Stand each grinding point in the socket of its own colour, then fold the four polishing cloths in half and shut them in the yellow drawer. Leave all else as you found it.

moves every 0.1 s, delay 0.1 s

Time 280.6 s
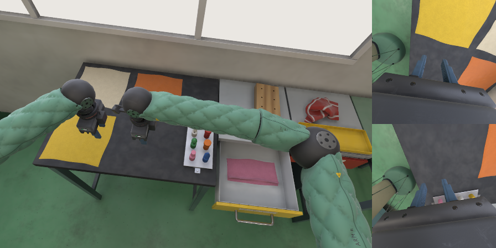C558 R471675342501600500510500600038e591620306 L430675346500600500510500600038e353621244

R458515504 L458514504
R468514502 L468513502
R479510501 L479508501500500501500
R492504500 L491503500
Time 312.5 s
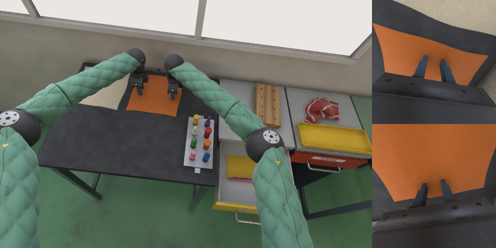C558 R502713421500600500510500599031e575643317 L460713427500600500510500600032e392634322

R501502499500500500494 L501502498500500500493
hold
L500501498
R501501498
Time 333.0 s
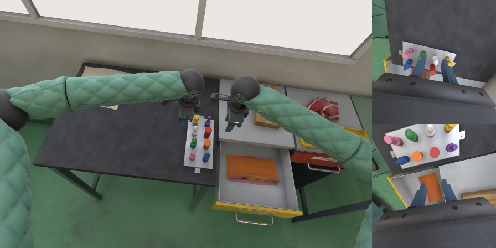C558 R553675359500600500510500599038e654629284 L510675363500600500510500600038e391612321

R457498524e458501534 L457498524
R457498524e456500533 L457498524
R456498524e454500532 L456499524
R456499524 L456499524
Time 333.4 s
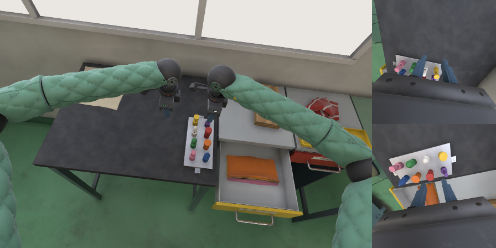C558 R537675368500600500510500599038e642629294 L494675373501600500510500600038e382612317

R457498524 L457498524
R457497525 L458497525
R458498524 L458499524500500501500e489505494
R458498524 L458499524e490503494
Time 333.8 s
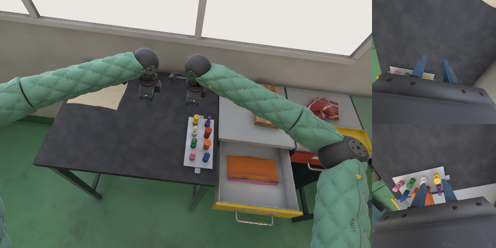C558 R519675379500600500510500599038e624628305 L476675383501600500510500600038e372614312

R458498524 L458498524e493503496
R458500524 L458499524e493506496
R459501524 L459500524e495506497
R461506523 L460506523e496510498
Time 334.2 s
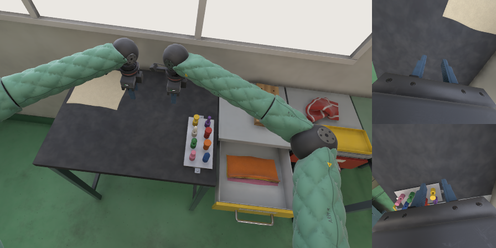C558 R499675391500600499510501599038e600627314 L456675395500600499510501599038e365614307

R461512523 L460511523e498511499
R462516522 L462516522e500513501
R465519520 L465517520e501514501
R472514516 L472514516e504511504
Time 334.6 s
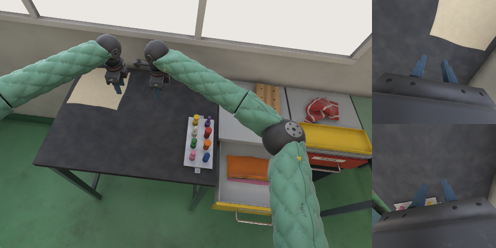C558 R483681401500600499510501599038e580629318 L440682405500600499510501600038e361618305

R481511510 L482509510
R492502505 L492502504
R499501500
hold
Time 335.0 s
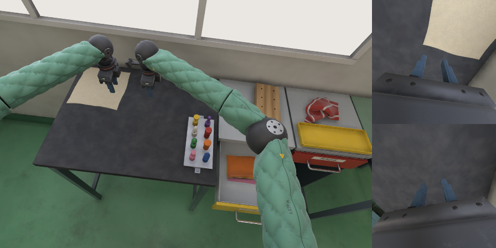C558 R477685404500600500510500599038e573630319 L435685408500600499510501600038e361619305

hold
hold
hold
R501499498
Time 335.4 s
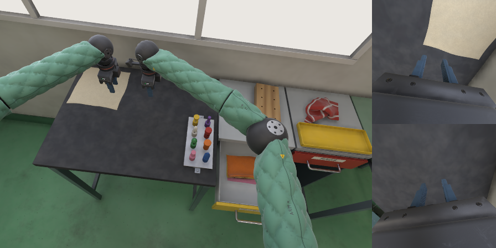C558 R477685404500600500510500599038e573630319 L434685408500600500510500600038e361619304

R502499498 L503498498
R503498498 L503498498
hold
hold
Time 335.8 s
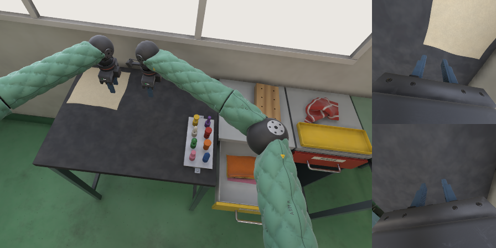C558 R478685404500600500510500599038e573630319 L435685408500600500510500600038e361619305

hold
B501502500
B503508500
B507517500
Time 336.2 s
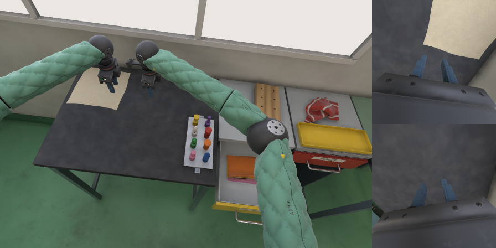C558 R477685404500600500510500599038e572630319 L434685408500600500510500600038e360619305

B510526501
B513534501
B516541501
B517545501
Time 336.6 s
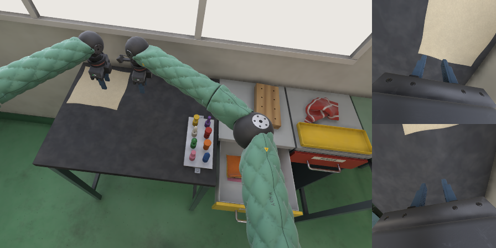C558 R463685411500600500510500600038e558630326 L420685415500600500510500600038e347620311

B518547501
B519549501
B519548501
B517545501
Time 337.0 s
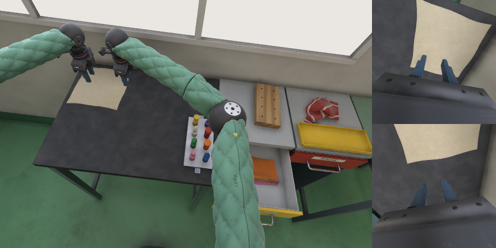C558 R444685421500600500510500600038e540630336 L401685424500600500509500600038e328619321

B516541501
B513534501
B511528501
B507519501
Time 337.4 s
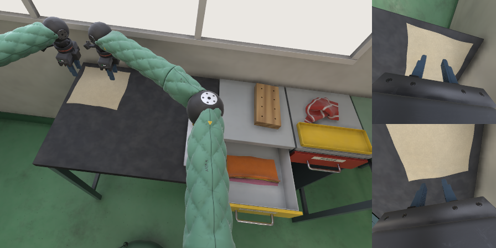C558 R429685428500600500509500600038e526630343 L386685431500600499509501600038e313619327

hold
hold
hold
hold
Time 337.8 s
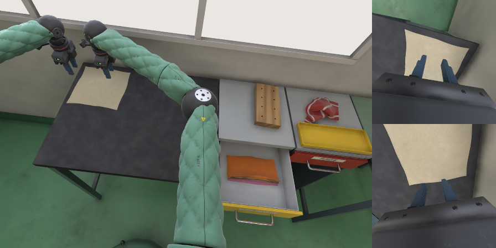C558 R427684428500600500509500600038e525630344 L385684432500600500509500600038e311619328

hold
hold
hold
hold
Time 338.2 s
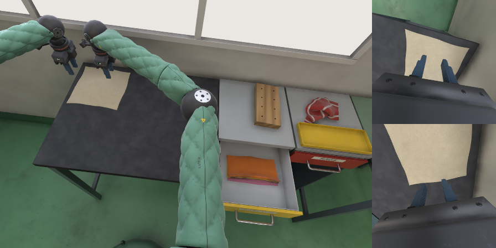C558 R426685429500600500509500600038e523630344 L384686432500600499509501600038e311619328

hold
R503503497 L503503498
R503511498 L503511500
R504522500 L504522503
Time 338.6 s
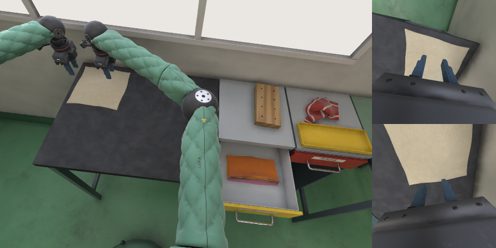C558 R428687428500600500509500600038e524632344 L385687432500600500509500600038e311620329

R505529501 L505528504
R505533500 L506532504
R506532499 L506531504501501500500e515517510
R505527499 L506527502e515514510
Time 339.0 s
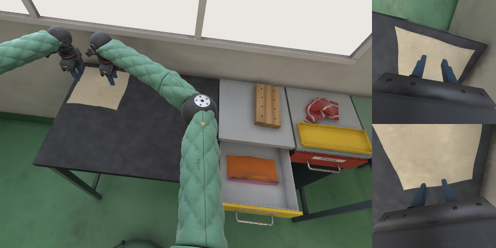C558 R429699429500600500509500600038e524636344 L386699434500600499509501600038e314625330

R504522499 L505522500
R502518498500501500500 L503517499
R501515498 L500514499
R501510499 L500510499
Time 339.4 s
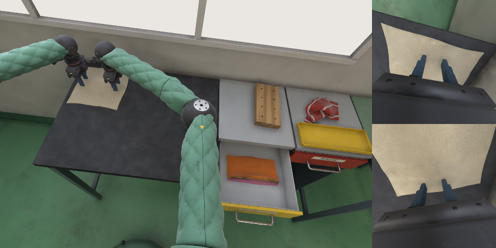C558 R430709429500600500510500599038e524642343 L388708435500600500510500600038e316629332

R501506499 L500506499
hold
L501499499
hold
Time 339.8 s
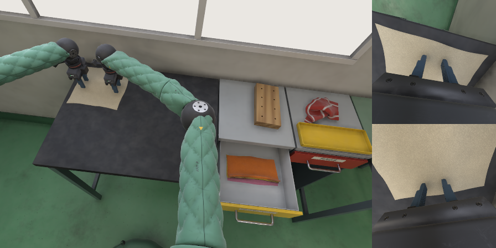C558 R430711429500600500510500599038e524644343 L388711435500600500510500600038e316631332

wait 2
R501500499 L501500499
R501501499 L501501499
R501502499 L501501499
R500501498 L501501499
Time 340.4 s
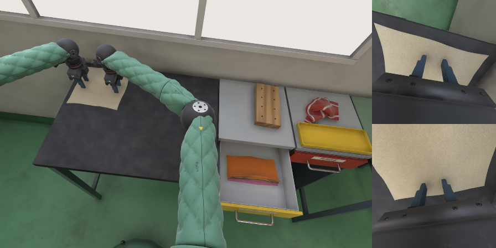C558 R430712429500600500510500599038e523644343 L388712435500600500510500600038e316631332

R500501498 L501501499
R501501499500500501494 L500501498500500500494
R501502499
R501502499 L501501499500500501492
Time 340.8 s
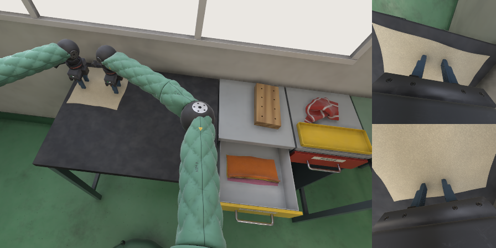C558 R430713429500600500510500599032e524645343 L388713435500600500510500600038e316632332

R501503499 L501501499
R501502499500500500492 L501501499500500500494
hold
R501502498500500500494 L501502499500500500494
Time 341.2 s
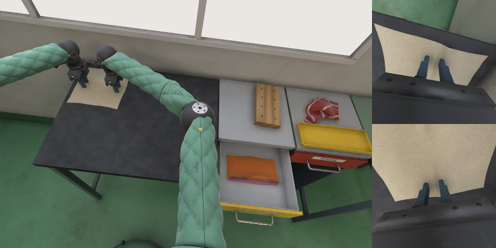C558 R430713429500600500510500599025e523645343 L388713435500600500510500600025e317632332

hold
R501502498500500500493 L501501499500500500493
hold
R501501499500500500493 L500501499500500500493
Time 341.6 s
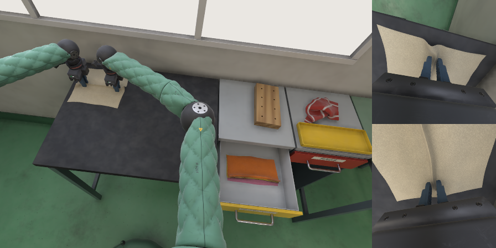C558 R430713429500600500510500599013e523645343 L388713435500600500510500600013e317632332

R501501499500500500493 L500501498500500500493
R501501498500500500495 L501501498500500500495
hold
hold
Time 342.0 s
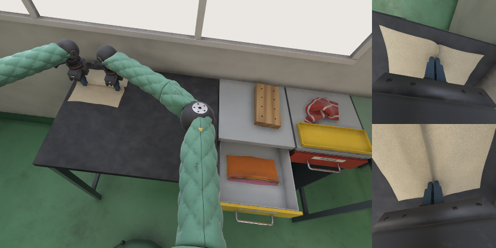C558 R430713429500600500510500599003e523645343 L388713435500600500510500600002e317632332

hold
hold
R501502498
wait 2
R501496499 L500495498
R501489499 L500488498
R500478499 L501477498
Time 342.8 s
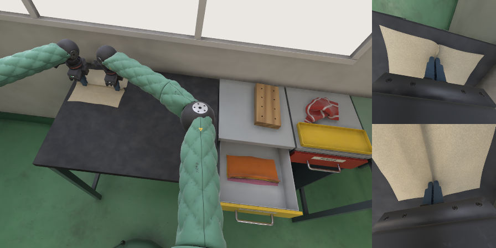C558 R430713429500600500510500599002e524644343 L388712435500600500510500600002e316631332

R501469499 L501469497500500501500
R501464499 L500465497
R501465499500499500500e487494502 L500464498e506489505
R500466500e485488503 L500465498e506488506
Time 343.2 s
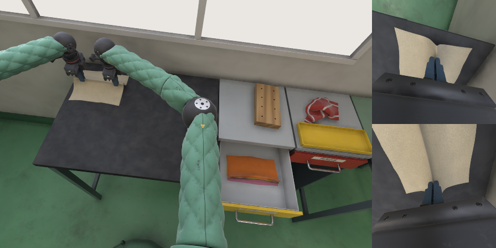C558 R430701429500600500510500599002e525638343 L387700435500600500510500600002e315626331

R500466500 L501466498e506490505
R500464500e487488502 L501466498e507491505
R501466498e488488502 L501464497e507491505
R502463495 L503462495e507490505
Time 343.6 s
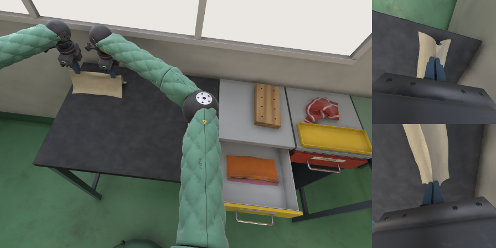C558 R430689430500600500510500600002e525633344 L387689434500600500510500600002e314621331

R504459493 L504460492e505490503
R505459490 L506459489e506488504
R505458489 L506458488e505489503
R506457489 L506457489e506486503
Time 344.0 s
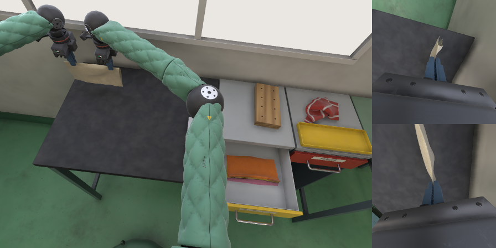C558 R431674428500600500510500600002e527624344 L389673432500600500510500600002e313615329

R506461489 L505461490
R505468491 L504467492
R503477494 L503477494
R502489496 L502489496
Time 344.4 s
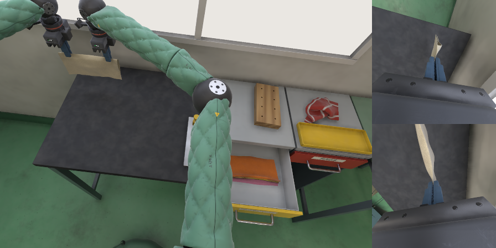C558 R433658424500600500510500600002e531617343 L390658428500600500510500600002e312608328

hold
hold
hold
hold
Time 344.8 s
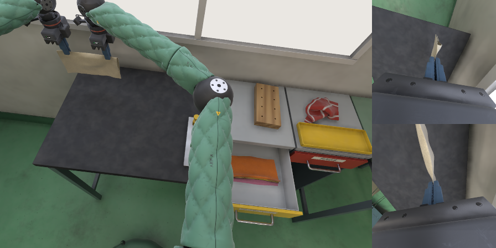C558 R433656423500600500509500600002e531615343 L391655428500600500510500600002e312608328

B499497500
B496489500
B491478501
B487467501
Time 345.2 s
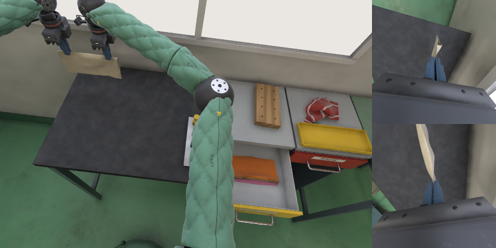C558 R435656422500600500510500600002e536615341 L393656427500600500510500600002e316607326

B483456501
B480448501
B478441500
R499498498 B476437500
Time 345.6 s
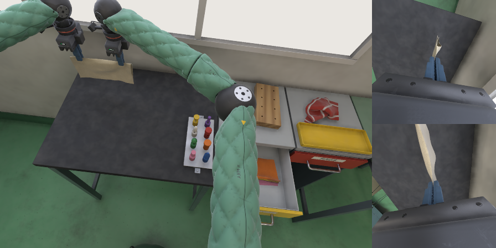C558 R454655412500600500509500600002e558615331 L412655416500600500510500600002e336607315

B476438500
B475439499
R497502502500500499500 B477444499
B480451500
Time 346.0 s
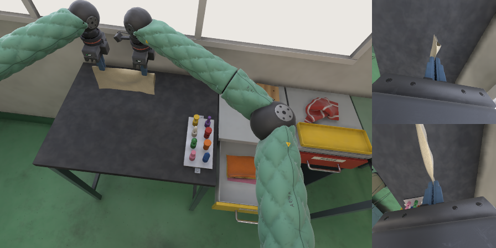C558 R478655400500600500509500600002e578615319 L436655404499600500510500600002e359608303

L501497498 B484460499
B488470499
B493483500
hold
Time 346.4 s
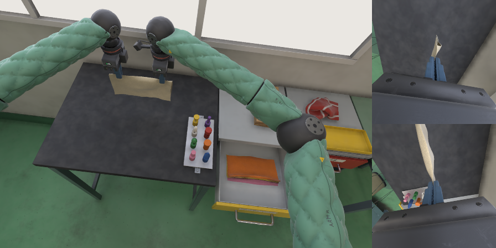C558 R492655393500600500509500600002e589615314 L450655397499600500510500600002e370608298

hold
hold
hold
hold
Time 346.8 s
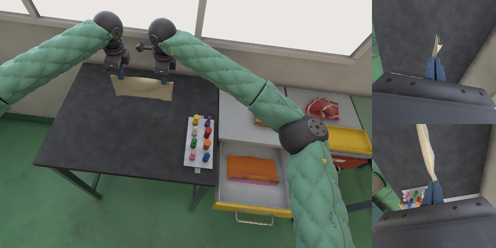C558 R492656393501600500509500600002e590615313 L450656397500600500510500600002e372608297

hold
hold
hold
hold
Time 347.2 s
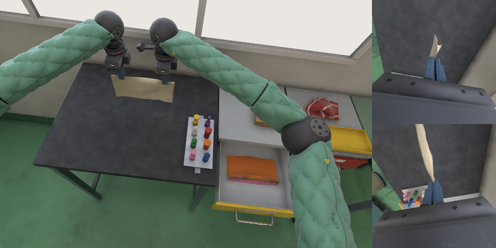C558 R493655392500600500509500600002e591615313 L451655396499600500510500600002e372608297

R501498498
L502497498
hold
hold
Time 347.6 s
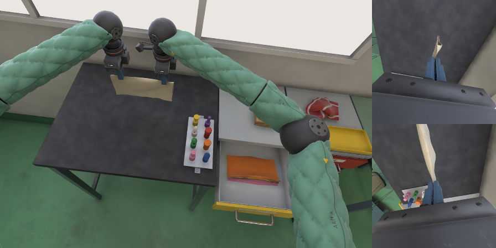C558 R492655392500600500509500600002e591615313 L450655397500600500510500600002e372608297

R509498495 L508498495
R517498491 L517498490
R531497484 L531497483
R540496479 L541496479e517501512
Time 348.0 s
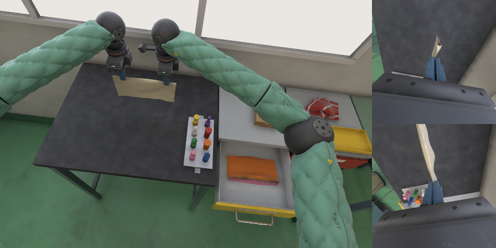C558 R497655390500600500509500600002e599615311 L455655394500600500510500600002e373608298

R546495476 L546495476e520500514
R546496476 L546495476e521499514
R545496476 L544496477500500499500e521501514
R545497476 L545497476e524503516
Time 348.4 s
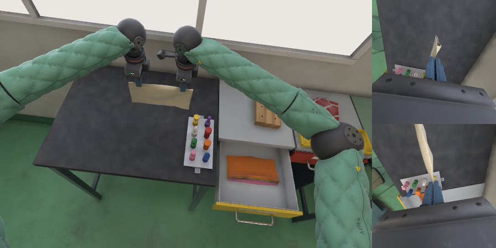C558 R515654381500600501509499600002e620617306 L473654385499600500510500600002e379606302

R546496477 L546497477e525503516
R546497478 L546498478e528502517
R547498478 L547499478e530501517
R547499479 L547498479e532500517
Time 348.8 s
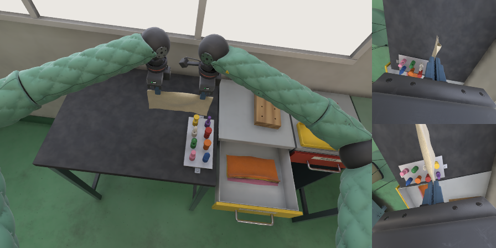C558 R532653373500600501509499600002e634617300 L490654377500600500510500600002e385605306

R546499479 L546498479e533502517
R547499479 L546498479e535502517
R546499479 L546499479e535502516
R547498479 L547499478e536500515
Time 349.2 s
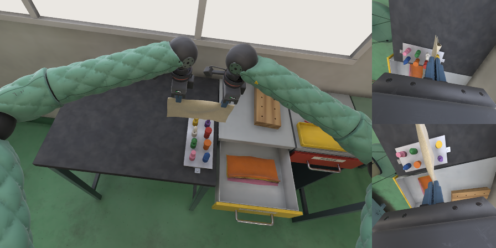C558 R554654364500600500509500600002e655619287 L511654368500600500510500600002e400603313

R546498478 L546498478e538502515
R546498478 L546498478e539501514
R546498479 L546498479e540501513
R546498479 L546498479e541501512
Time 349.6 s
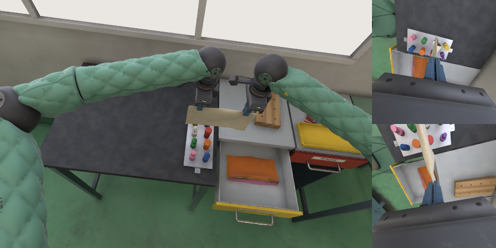C558 R573654356500600500509500600002e671620273 L531654360500600500510500600002e414601318

R545499479 L545499479e541503511
R544499479 L545499479e542503510
R544502482 L544503482e543504509
R544507485 L544508485
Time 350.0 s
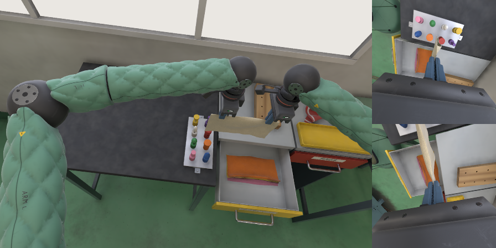C558 R590654349500600500509500600002e680621262 L548654353500600500510500600002e425601320

R544514490 L544514490
R545518493 L544518493
R544520495500501500500 L543520494e547515505
R542520495 L542521494e546513503
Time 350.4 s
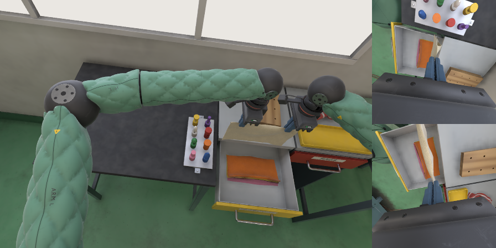C558 R612661344500600500509500600002e692625246 L569660348500600500510500600002e447605324

R535521495 L535521496
R527524497 L527524497
R514528500 L514529500
R505532502 L504532503
